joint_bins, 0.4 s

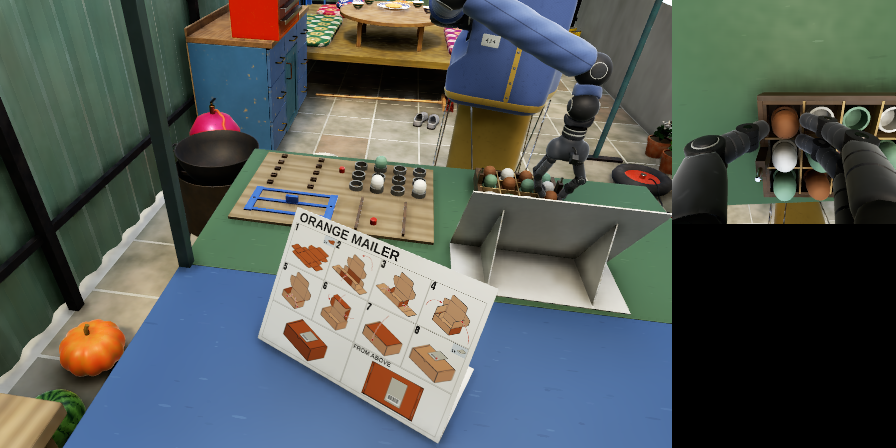R joints 107 -8 -111 96 -65 14 -85, 615 276 899, 0 0 -100, 17 -99 0, 37, tips 0 -31 177, 15 30 179, -15 27 178. Torso joints 666. Base. Camera 1977 146 1604, -75 -32 -59, -42 91 3

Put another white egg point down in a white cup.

139 145 134 141 123 135 124 75 128 127 128 128 128 127 128 130 128 128 128 128 128
